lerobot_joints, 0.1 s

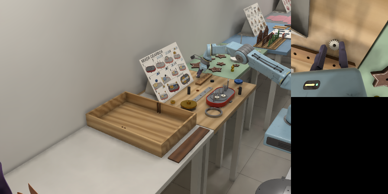R joints 13 69 -24 42 28 73 90, 795 -205 877, 37 22 -90, 51 -86 0, 34. Torso joints 488. Base. Camera -121 1568 1702, 56 -70 -46, -79 -61 -4
{"j1.pos": 13.1, "j2.pos": 68.9, "j3.pos": -24.0, "j4.pos": 41.7, "j5.pos": 28.4, "j6.pos": 72.7, "j7.pos": 89.9, "grip.pos": 47, "t1.pos": 488.3, "forward.pos": 0.0, "left.pos": 0.0, "turn_left.pos": 0.0}

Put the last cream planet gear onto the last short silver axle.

{"j1.pos": 13.1, "j2.pos": 69.3, "j3.pos": -23.7, "j4.pos": 42.2, "j5.pos": 28.9, "j6.pos": 71.7, "j7.pos": 89.7, "grip.pos": 47, "t1.pos": 488.3, "forward.pos": 0.0, "left.pos": 0.2, "turn_left.pos": 0.0}
